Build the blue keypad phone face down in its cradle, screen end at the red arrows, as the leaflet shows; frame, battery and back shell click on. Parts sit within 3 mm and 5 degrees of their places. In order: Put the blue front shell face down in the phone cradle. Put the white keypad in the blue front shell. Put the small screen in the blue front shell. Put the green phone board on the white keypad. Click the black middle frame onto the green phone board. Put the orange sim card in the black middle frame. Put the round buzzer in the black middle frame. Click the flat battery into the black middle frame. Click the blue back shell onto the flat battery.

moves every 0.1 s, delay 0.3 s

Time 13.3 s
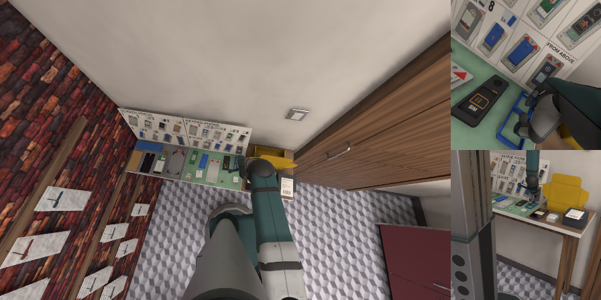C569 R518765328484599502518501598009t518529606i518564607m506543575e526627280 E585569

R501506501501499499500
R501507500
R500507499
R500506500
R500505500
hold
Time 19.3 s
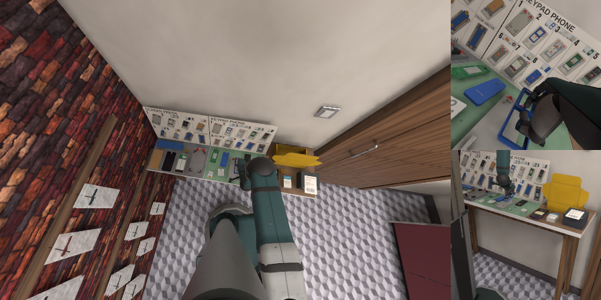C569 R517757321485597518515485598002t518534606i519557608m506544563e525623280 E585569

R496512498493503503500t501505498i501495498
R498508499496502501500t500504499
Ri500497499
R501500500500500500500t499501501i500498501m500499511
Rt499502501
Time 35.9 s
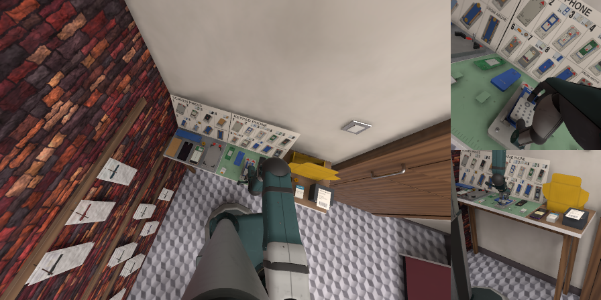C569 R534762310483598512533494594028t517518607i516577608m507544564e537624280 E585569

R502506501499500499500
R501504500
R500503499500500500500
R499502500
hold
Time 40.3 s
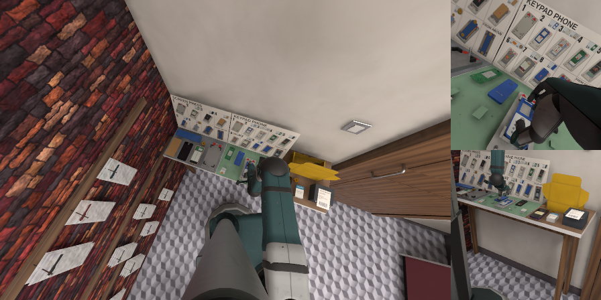C569 R532756314482596523534484593029t516516607i516577608m506544574e536623280 E585569

B467500486
B455501481
B446501476
R501500499 B441501475
B439502474
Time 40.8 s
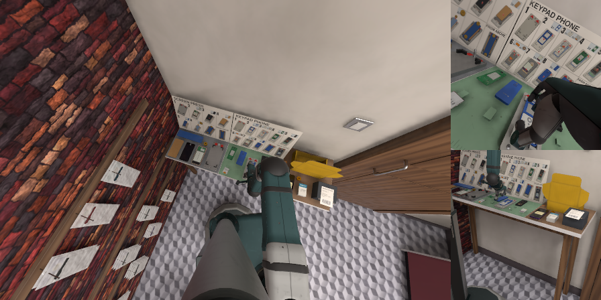C569 R532757314482596523534484593029t517516607i516577607m506544574e536624280 E585569

R500500500 B439502473
B443501477
B451501481
B461501484
R501500500 B474500489
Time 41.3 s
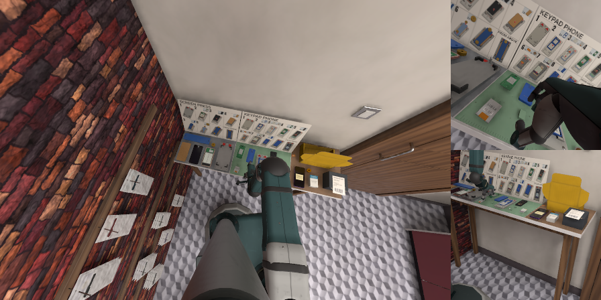C569 R533757314482596523534484593029t517516607i516577607m506544574e536624280 E585569

B488500496
hold
hold
hold
hold
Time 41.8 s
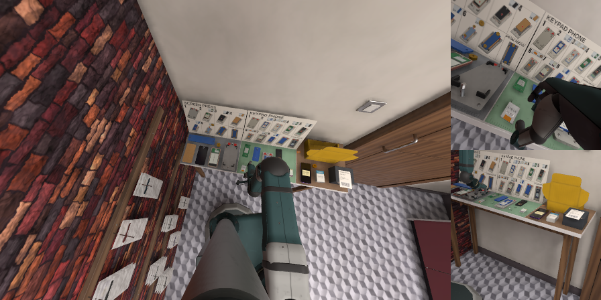C569 R532757314482596523534484593029t517516607i516577607m506544574e536624280 E585569

R492508509500499501500
R487515518500498502500
R490515514
R496510505
R499505500
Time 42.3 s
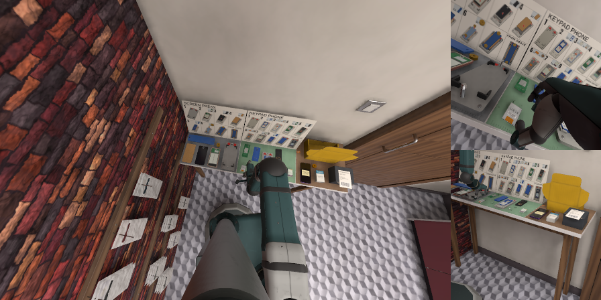C569 R529760317480595523533485593029t517516607i516577607m506544574e533627280 E585569

hold
hold
hold
hold
R500503499502501501500
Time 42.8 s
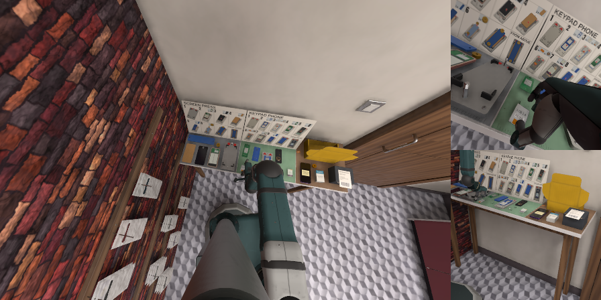C569 R528763319480595522533485593029t517516607i516577607m506544574e533630279 E585569

R499506499503501501500
R499507499502501501500
R499506500
R500505500501500500500
R500505499
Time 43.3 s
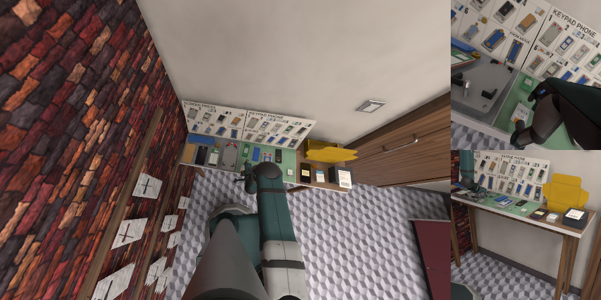C569 R528765319479594525534483592029t517516607i516577607m506544574e533633278 E585569

R500505500
R500505500
hold
Rt499500500
hold
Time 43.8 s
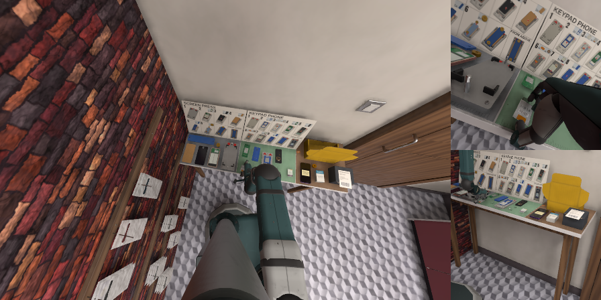C569 R528768319479594526534482592029t517516607i516577607m506544574e533636277 E585569

hold
Rt500506499i501495500
hold
Ri500495500
Rt500499500i500499500
Rt500501500i500497499m500500499
Ri501496499m500500497
Rt500502499
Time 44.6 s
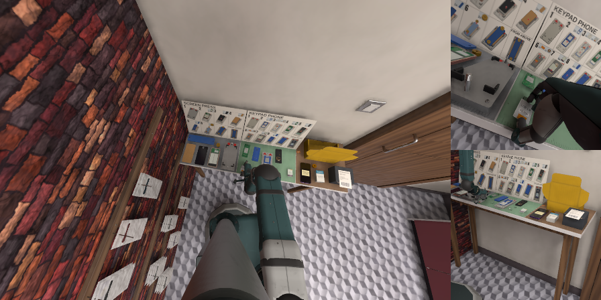C569 R528768319479594526534482592024t517520606i516574608m506544574e533636277 E585569

Rt500503499m500500497
Ri500496499m500500497
Rm500500497
Rm500500497
R500499500
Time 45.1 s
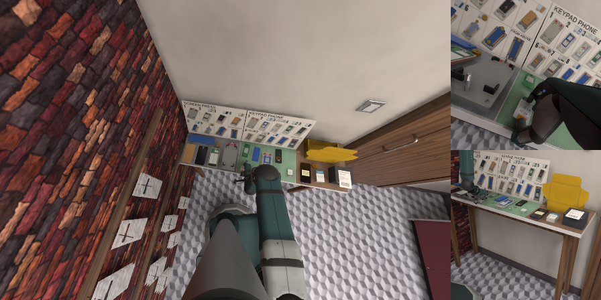C569 R528768319479594526534482592024t517520607i517574608m506544570e533636277 E585569

R500495500m500500497
R500489500
R500483500
R498479502500498498500
R494478507502495496500
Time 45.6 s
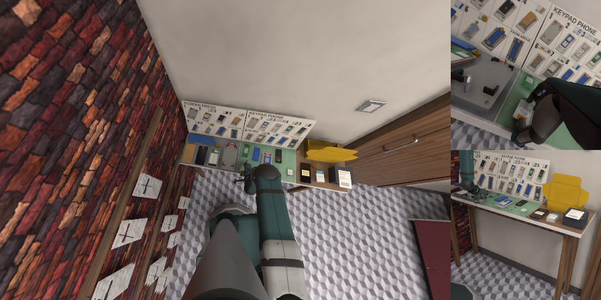C569 R528765319479594526534482592024t517520607i516573608m506544566e533634278 E585569

R490482512503492493500
R487489514504490491500
R489495511504491493500
R494499506
R498500501
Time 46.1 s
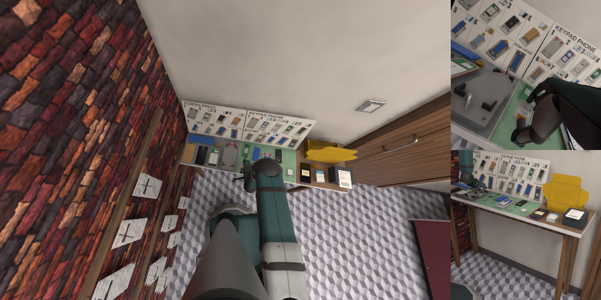C569 R525756323485595528522476595024t517520607i516573608m506544565e530626280 E585569

hold
R500500499500500500500
B503500500
B513500500
B527500501
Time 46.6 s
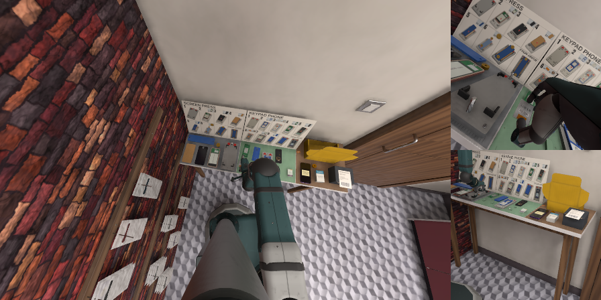C569 R523756325486595529518473595024t517520607i516573608m506544565e529626280 E585569

B540500501
B550500501
B557500501
B561500502
B562500502
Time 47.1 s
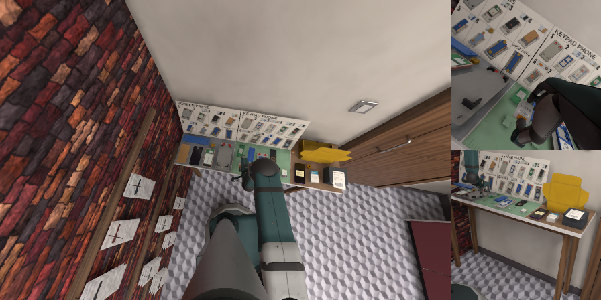C569 R523756324487595529518473595024t517520607i516573608m506544565e529626280 E585569

B558500502
B551500501
B541500501
B528500501
B514500500
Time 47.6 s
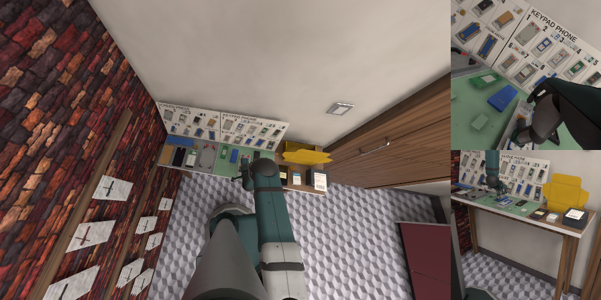C569 R522756324486595529518474595024t517520607i516573608m506544565e528626280 E585569

hold
hold
hold
hold
hold
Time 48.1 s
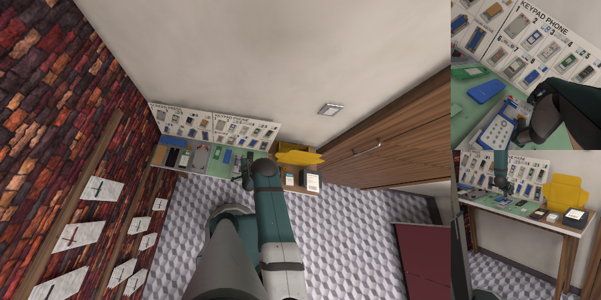C569 R523756324486595529518473595024t517520607i516573608m506544565e529626280 E585569

hold
hold
R497503506494500501500
R494507513489500502500
R493508516487500502500
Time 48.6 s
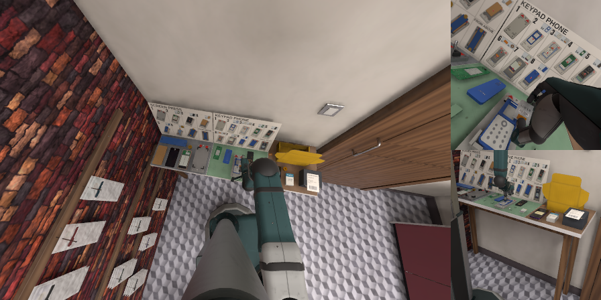C569 R523756324486595529518473595024t517520607i516573608m506544565e529626280 E585569

R493508514487501502500
R496508509492500501500
R499508503
R500505500
hold
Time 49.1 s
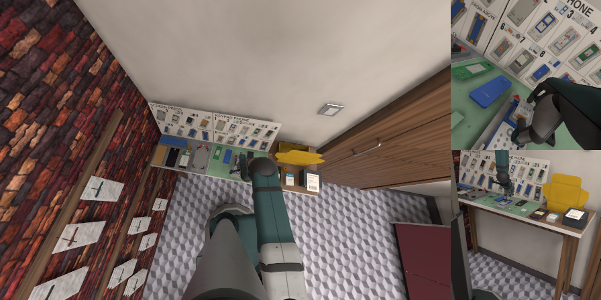C569 R520761330484598510519493598024t517520607i516573608m506544565e527625280 E585569

hold
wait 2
R500504500
R499507500500499499500
R499506500
R500504500
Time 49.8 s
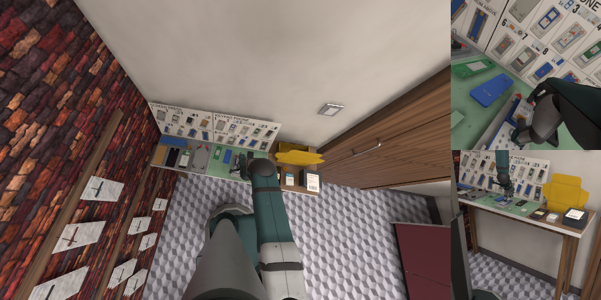C569 R520762330484598510519493598024t517520607i516573608m506544565e527627280 E585569

hold
R499501499
R499501499
R499501498
R499500499500500501500
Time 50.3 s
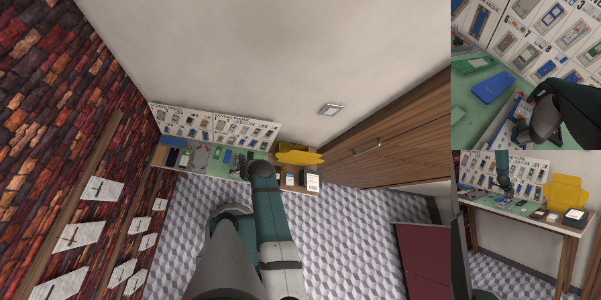C569 R519765330484598510518493598024t517520607i516573608m506544565e527629279 E585569

R499500499
hold
R499500499500500500500
hold
hold
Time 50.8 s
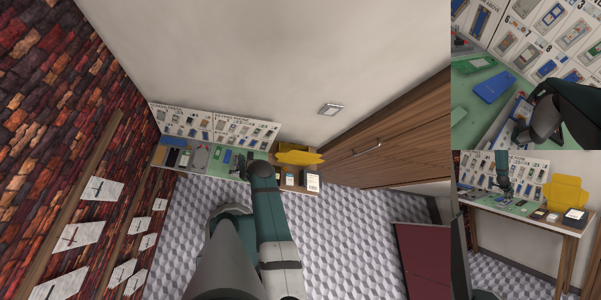C569 R519765330484598510518493598024t517520607i516574608m506544565e526629279 E585569

Rt499502500i501496499m500501499
R500500500t500501500i500499500m500500499
Rt500499500i500501500m500499500
Rt499497500i499504500m500499501
Rt499496500
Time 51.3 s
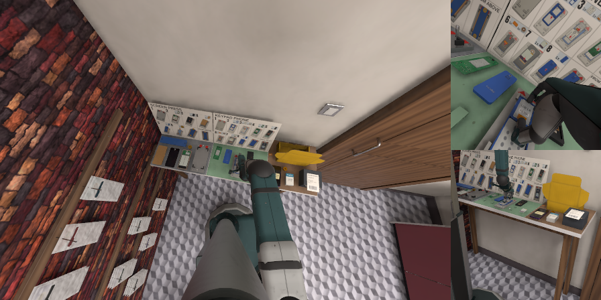C569 R519765330484598510518493598024t516520607i516574608m506544565e526629279 E585569

Rm500500503
hold
Rt501499500
R500500499t501499500
R500497499
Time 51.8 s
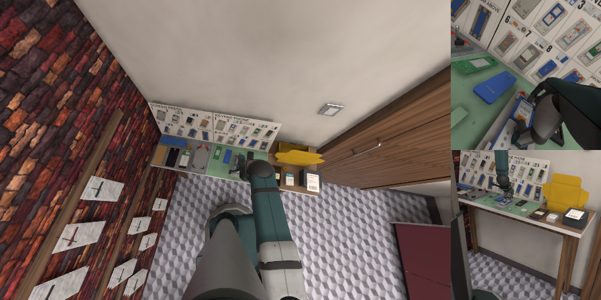C569 R519765330484598510518493598029t516517607i516578608m506543567e526629279 E585569

R500495500t500498500
R500494500t500499500m500500502
R500494500t499500500m500500504
Rt500501500m500500505
R500498500
